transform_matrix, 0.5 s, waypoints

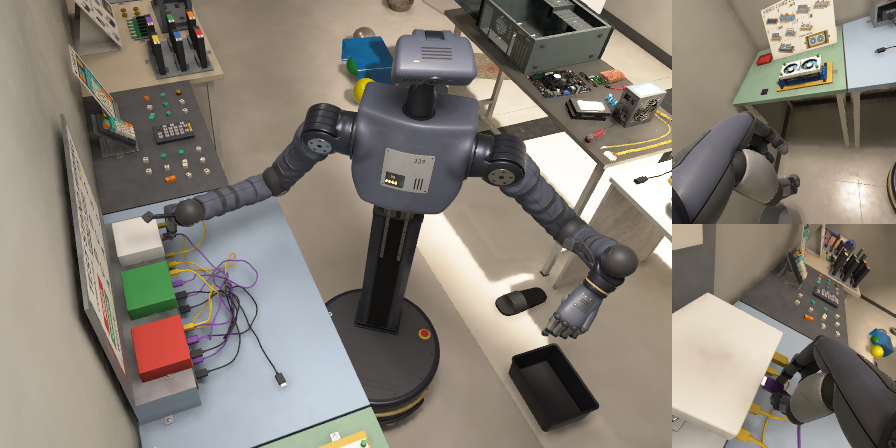R 187 -655 127, 9 -21 -97, -83 -55 4, 4, tips 14 33 124, 16 58 126, 7 45 62, -10 43 56, -22 42 51. L 365 401 292, -8 -18 -98, -90 43 0, 16, tips 15 -25 124, 15 -70 125, 6 -43 74, -10 -40 66, -21 -39 60. Base. Camera 1197 -1 1423, -67 -10 -74, -21 98 5
right matrix: 0.547 -0.833 0.085 0.187 -0.808 -0.552 -0.207 -0.655 0.220 0.044 -0.975 0.127; gripper: 0.004; thumb: 0.014 0.033 0.124; index: 0.016 0.058 0.126; middle: 0.007 0.045 0.062; ring: -0.010 0.043 0.056; little: -0.022 0.042 0.051
left matrix: -0.424 -0.902 -0.081 0.365 -0.884 0.431 -0.178 0.401 0.196 -0.004 -0.981 0.292; gripper: 0.016; thumb: 0.015 -0.025 0.124; index: 0.015 -0.070 0.125; middle: 0.006 -0.043 0.074; ring: -0.010 -0.040 0.066; little: -0.021 -0.039 0.060
base: 0.000 0.000 0.000

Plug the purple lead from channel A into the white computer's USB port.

right matrix: 0.544 -0.839 0.012 0.192 -0.832 -0.541 -0.121 -0.657 0.108 0.056 -0.993 0.131; gripper: 0.000; thumb: 0.021 0.066 0.109; index: 0.023 0.025 0.109; little: -0.021 0.041 0.051
left matrix: -0.424 -0.902 -0.082 0.365 -0.884 0.431 -0.178 0.400 0.196 -0.003 -0.981 0.292; gripper: 0.017; index: 0.015 -0.069 0.125; ring: -0.010 -0.040 0.065
